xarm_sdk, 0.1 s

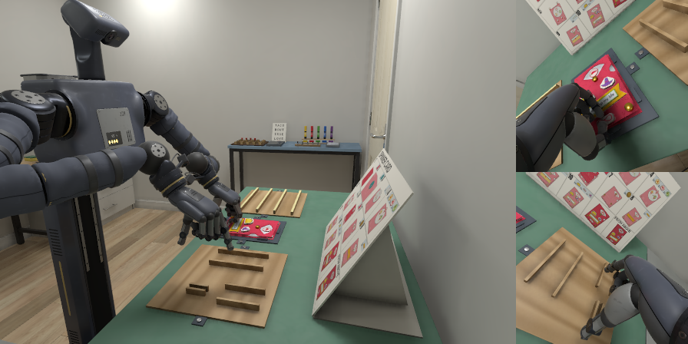R 487 -174 92, 0 0 -100, 100 7 0, 72, tips 15 -12 123, 15 105 124, 6 44 74, -10 40 66, -21 39 60. L 412 115 8, 0 0 -100, -99 -11 0, 0, tips 18 -35 106, 19 -57 108, 7 -44 74, -10 -40 66, -22 -39 59. Camera 798 -727 412, -31 92 -24, 95 31 -2
right.set_servo_cartesian([487.3, -174.2, 92.0, -179.9, 0.0, 94.2])
right.set_gripper_position(638)
right.move_thumb(15.1, -12.5, 122.9)
right.move_index(15.0, 105.1, 123.8)
right.move_middle(6.1, 44.0, 74.0)
right.move_ring(-9.9, 40.4, 65.9)
right.move_little(-21.0, 38.7, 59.7)
left.set_servo_cartesian([412.1, 114.8, 8.1, 179.8, 0.1, -83.9])
left.set_gripper_position(3)
left.move_thumb(17.6, -35.4, 105.8)
left.move_index(18.5, -57.3, 107.6)
left.move_middle(6.7, -43.9, 73.9)
left.move_ring(-9.9, -40.4, 65.8)
left.move_little(-21.7, -38.8, 59.2)

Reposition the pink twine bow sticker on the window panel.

right.set_servo_cartesian([487.2, -174.3, 91.9, -179.9, 0.1, 94.2])
right.move_thumb(15.1, -12.5, 123.1)
right.move_index(15.0, 105.3, 123.8)
right.move_middle(6.7, 43.4, 73.8)
right.move_little(-20.7, 38.6, 59.7)
left.set_servo_cartesian([412.3, 114.8, 1.2, 179.8, 0.1, -83.9])
left.set_gripper_position(0)
left.move_thumb(17.6, -36.6, 105.1)
left.move_index(18.5, -55.1, 106.9)
left.move_middle(6.6, -44.1, 74.1)
left.move_ring(-9.9, -40.2, 65.7)
left.move_little(-21.1, -38.9, 59.6)
